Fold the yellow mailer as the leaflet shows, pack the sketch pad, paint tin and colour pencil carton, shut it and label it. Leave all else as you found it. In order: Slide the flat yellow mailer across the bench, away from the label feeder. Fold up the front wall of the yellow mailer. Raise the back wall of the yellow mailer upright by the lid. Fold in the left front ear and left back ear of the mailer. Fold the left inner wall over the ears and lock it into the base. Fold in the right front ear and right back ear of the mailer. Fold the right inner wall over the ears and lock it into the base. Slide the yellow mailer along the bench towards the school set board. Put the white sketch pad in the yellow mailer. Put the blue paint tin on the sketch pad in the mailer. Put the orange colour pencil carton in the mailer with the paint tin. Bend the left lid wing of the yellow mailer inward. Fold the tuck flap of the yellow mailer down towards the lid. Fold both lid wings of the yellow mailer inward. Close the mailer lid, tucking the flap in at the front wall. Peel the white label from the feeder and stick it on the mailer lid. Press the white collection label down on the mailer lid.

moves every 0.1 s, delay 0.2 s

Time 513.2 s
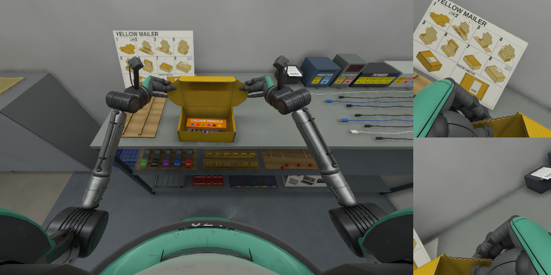C553 R536577371431547555562499579000t515538625i521551624m504552626r487554622l472550609e586589255 L464579372571547552558501419000t516461624i522448626m504447625r488446622l472450609e422595255 E500550

R487502489506517507500t503519493r500497499e453519479 L514501488507483492500e531509478
R484501489504517505500e458513486 L517501489504484495500t501482493l502500500e534507484
R482500491502516503500e467507495 L518500491502485497500e532504491
R486499496501510501500 L514499495501490499500e521501497
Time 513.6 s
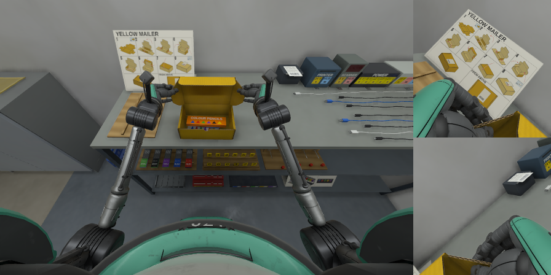C554 R533577367443536574579499561000t515538625i520551624m504552626r487554621l472549609e569598246 L467579368560536572577501436000t516461624i522447626m504447625r488447621l472450609e433600245 E500550

Li498512495r500501500l499499500
R495500501500500501500
R496500500i500492497l499500500
hold
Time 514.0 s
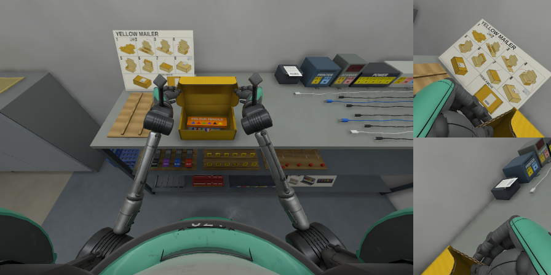C554 R530577366453535581586499551000t516539625i520553624m503552626r487551621l473549609e561600244 L470579366550534579584501446000t516460624i521446626m504447624r488448621l473450609e441601243 E500550

Rt501516494i500493497m501494497 Lt501485494i500511496m500502499
Rt501507498i500497499m500497499 Lt500493498i500505499m500501500
Rt500499500i499500500m499500500l501500500 Lt500501500i500499500m501500500r500499500
Ri500501500m500501500r500501500l501501500 Lm500499500l500499500
Rt500498500i500501500m500501500r500502500l501502500 Lt500502500i500498500m500499500r500498500l500498500
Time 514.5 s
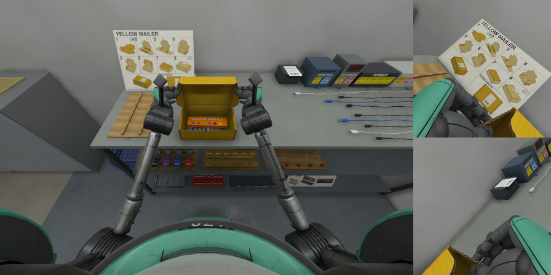C553 R530577366453534581587500550000t516539625i521553624m504552626r487551621l472549609e560600244 L470579366550534579584501446000t515460624i520445626m504446625r488448621l472449609e441601243 E500550

Rt500498500i500502500m501502500r500503500l500503500 L503500500t500502500i500499500m500498500r500498500l500497500
Rt500496500i500503500m500503500r500505500l500505500 Lt500504500i499497499m500497499r500496500l500495500
Rt500491500i500510500m500511499r500508500l500512500 Lt500509500i500492498m500492499r500490500l499490500
Rt500487500i500514499m501516498r500513501l499516500 Lt500514500i500485498m500487500r500485500l499484501
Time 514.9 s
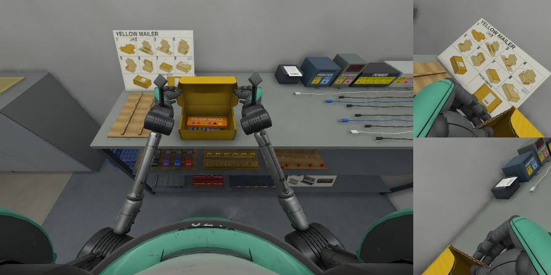C554 R529577366452534581586500551004t516536625i520556625m503555627r487553621l473551609e560600244 L471579367551534579584500446005t515462624i520442627m504443625r488446622l472448609e441601243 E500550

Rt500484499i501520498m501520497r499517501l498520500 Lt500517500i501484497m500482499r499480500l500480501
Rt500483500i501519500m501516499r500521500l499517501 Lt500518500i501481499m500479499r500479499l500482501
Rt500482500i501517501m500515500r500524498l499521500 Lt500518500i501484501m500477499r501484500l501480499
Rt500488500i500509501r501519498l499514500 Li500491502m500489501r500489500l499485499
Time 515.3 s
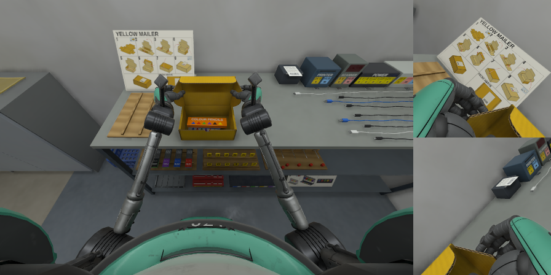C553 R529577366452534581586500551034t516523625i520572624m504572625r487569622l472568609e560600244 L471579367551534579584500445033t515476625i520427624m504429625r487429622l471430610e441601243 E500550

Ri500503501m500505501r501506500l501506499 Li500497501m500498501r500496500l501490498
Rr500498501l502502499 Lm500503501l501498499
Ri500499500r500496501 Ll501501500
Ll500502501
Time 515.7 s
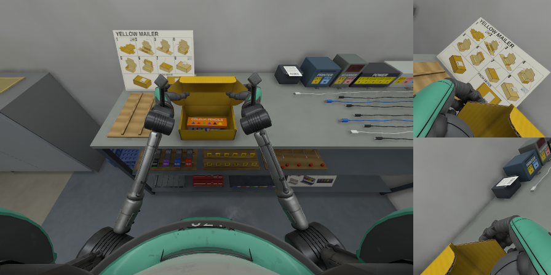C553 R529577366452534581586500551066t515507624i521588626m504587625r488592620l471588610e560600244 L471579367551534579584500445067t515493625i521412626m504410625r488412621l471408608e441601243 E500550

R502500500500495499500r500498500e517497503 L497500500499505500500e482499503
R506500501499489499500 L493501500498511501500
R509500501498485498500e543490505 L489501500498516502500e449492507
R509501501498484498500e543487505 L489500500498518502500
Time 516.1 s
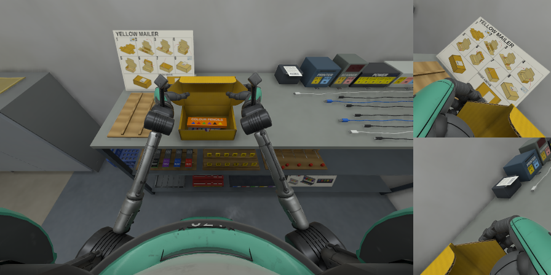C553 R529577366450535580585500553066t515506624i521587626m504587626r488589621l473590609e562600245 L471579367553535577582500443067t515494625i521412626m504412625r488412621l472409609e439601244 E500550

R509500501498484498500 L488500500498518502500
R509500501498484499500 L488500501499518503500
R511500502499484498500 L487501503501518503500
R512502504501484498500 L486501504502518503500
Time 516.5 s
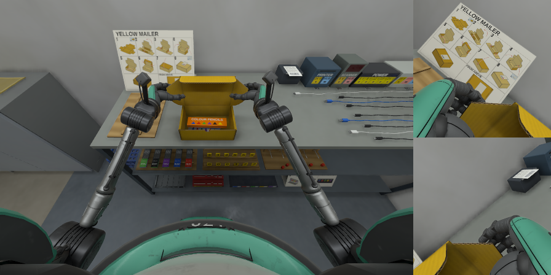C553 R532578366436538566572500570066t515506624i521587626m504587626r488588621l473590609e579595246 L467580366569538562567500426067t515494625i521412626m504412625r488412621l472410609e419596247 E500550

R512501505502484498500 L486502505502517502500
R512501504502484498500 L486501505502517502500
R512501504503484498500 L487502505502517502500
R511501504503485498500 L487502504502517503500
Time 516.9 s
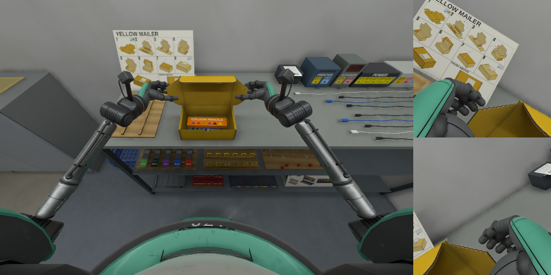C553 R536578367424540551555498584066t515506624i521587626m504587626r488588621l473590609e595586248 L463580367580540545547504412067t515494625i521412626m504412625r488412621l472410609e400585250 E500550

R510501504502485498500 L486502507502515503500
R510501504501486498500 L485501512501513502500
R512501506501488498500 L487499517501513501500
R512501512501488498500e501488514 L490497522501514501500
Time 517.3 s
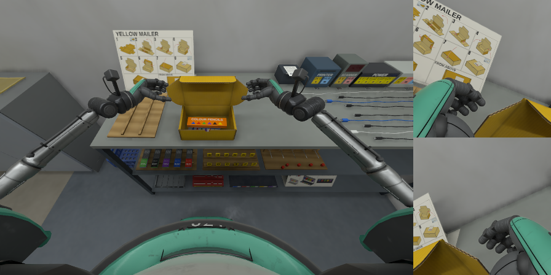C553 R540579368416541535535493593066t515506624i521587626m504587626r488588621l473590609e609570252 L458581369587542526525509404067t515494625i521412626m504412625r488412621l472410609e385567256 E500550

R511499518501487498500e486510518 L493496524501515501500
R508498522500485499500 L496497517500510501500
R507497523500485499500
R503497515501490500500
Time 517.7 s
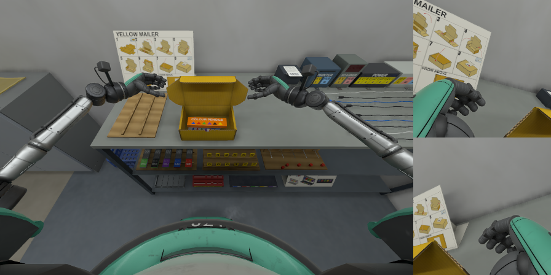C553 R545579372412543521519491598066t515506624i521587626m504587626r488588621l473590609e611564258 L453580376590543510506510401067t515494625i521412626m504412625r488412621l472410609e390568266 E500550

L500499498
hold
hold
hold
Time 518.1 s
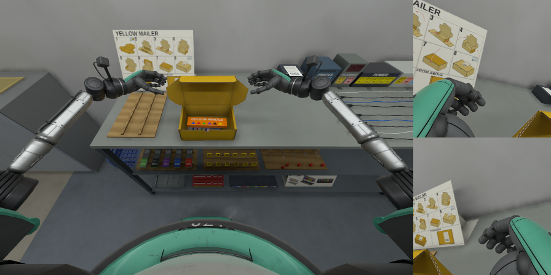C554 R547578377410543508504490599066t515506624i521587626m504587626r488588621l473590609e604568266 L453580378590543506503509400067t515494625i521412626m504412625r488412621l472410609e392568268 E500550

R494501506497495499500 L504500510498504501500
R487501511495491499500 L510499517497508501500
R481499513496490499500 L517498517497510501500
R481500509498491499500 L521500510499510501500
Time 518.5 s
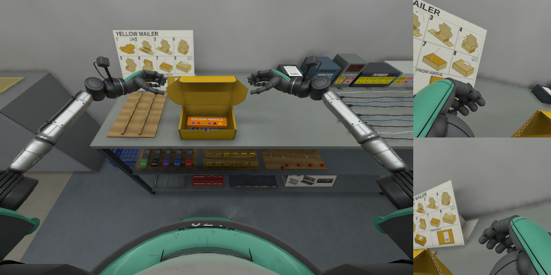C553 R546578378410544506502491600066t515506624i521587626m504587626r488588621l473590609e603567268 L454580379590544505501509400067t515494625i521412626m504412625r488412621l472410609e393568270 E500550

R484498502500492499500 L519498501500508501500
R487498496501493498500 L515498494501507502500t500499500
R489498493501494498500 L511498492501506502500
R488498493501494498500 L511499492500506502500
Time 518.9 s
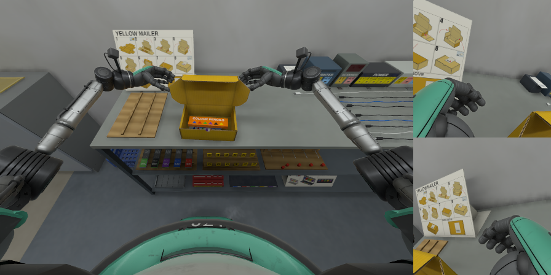C554 R539578381411545492489495599066t515506624i521587626m504587626r488588621l473590609e595566277 L461580382589544491487506401067t515495624i521412626m504412625r488412621l472410609e402567279 E500550

R488498494500494498500t501500500 L511499492500506502500
R488498495500494498500 L512499492500506502500t502499500
R488499495 L512499494
R487500496 L513499495500502501500
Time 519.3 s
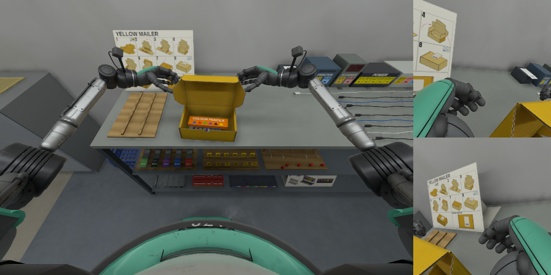C554 R534578378413547485480495598066t514506624i521587626m504587626r488588621l473590609e594565279 L465580379587547484478506403067t514494624i521412626m504412625r488412621l472410609e403566281 E500550

R486500496500500500500t503501501 L514499496t502498500e499499500
R486500497 L514499497500500500500e499499500
R486500498 L514500498t503498500
R487500499t503503500 L513500498t503498500
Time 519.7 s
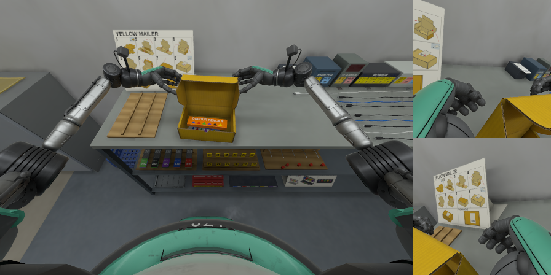C554 R530577377414548482477495597067t513505624i521587626m504587626r488588621l473590609e593566280 L470579377585549480474506404067t514495624i521412626m504412625r488412621l472410609e403566282 E500550

R491500499 L509500499
Rt503503500
Rt503502500
hold
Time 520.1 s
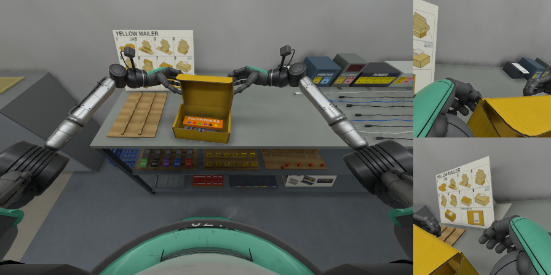C554 R525578376414548482476495597066t514506625i521587626m504587626r488588621l473590609e592566280 L475579376585548480475506403066t515493624i521412626m504412625r488412621l472410609e404566282 E500550

hold
R501500501499501500500 L495500500499501500500
R502500501498502500500 L490501500498502500500t502500501
R503500501498503500500 L487501501498502500500
R503500501498503500500t503501500 L486501502498502500500
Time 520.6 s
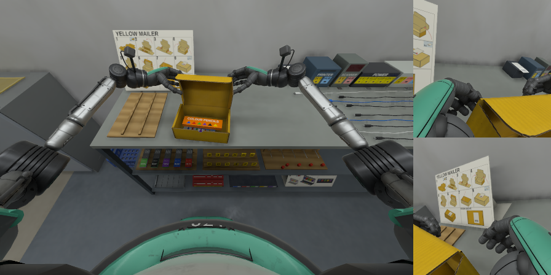C554 R525578376414548482477496597065t515507624i521587626m504587626r488588621l473590609e592566280 L474579376585548479473505404065t516493624i521412626m504412625r488412621l472410609e404566282 E500550

R504500501498503500500 L487500503499503500500t499500500
R505500503499503500500 L487499504499503500500
R506500503500504500500 L488500505500503500500
R506500504500504500500 L488500506500502500500
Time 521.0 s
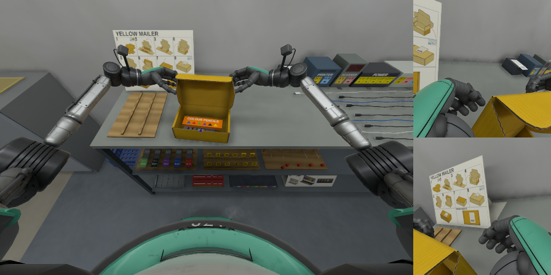C554 R527578377414548484481498598065t516507624i521587626m504587626r488588621l473590609e593566280 L469580377584548475470503405067t516494625i521412626m504412625r488412621l472410609e404565283 E500550

R506500504500504500500t501501500 L490499508500503500500
R506499504500503500500 L490499509
R508499504500503500500t500501500 L491499511500503500500t499498499
R510500504500503500500e505496498 L493500511
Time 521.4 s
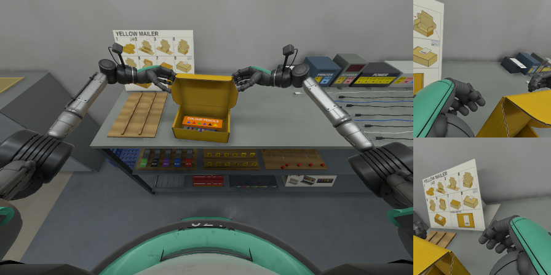C553 R530578379413548488486498599065t517507624i521587626m504587626r488588621l473590609e594566279 L464580380583547471466503406067t516495625i521412626m504412625r488412621l472410609e407562287 E500550

R510500499 L498499511500502501500
R509500494t499500500 L502499510
R506500493t499499500 L503499506t500499500
Lt500500501
